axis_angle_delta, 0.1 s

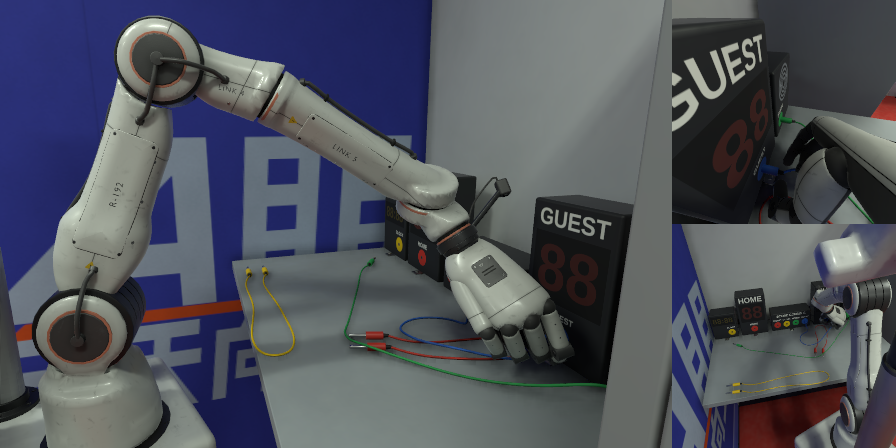R 613 -341 31, 53 -7 -85, -38 -91 -16, 14, tips 25 42 156, 24 91 157, 9 63 100, -14 58 88, -31 56 80. Base. Camera -2 -652 363, 58 79 -22, 80 -59 0

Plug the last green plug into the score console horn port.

position: -1.1 1.1 1.6; rotation: -0.12 0.31 0.94 1.8; gripper: 1.4; thumb: -0.1 0.0 -0.2; index: 0.0 0.0 0.0; middle: 0.0 0.0 0.2; ring: 0.0 0.0 0.3; little: 0.0 0.0 0.2
base: 0.0 0.0 0.0
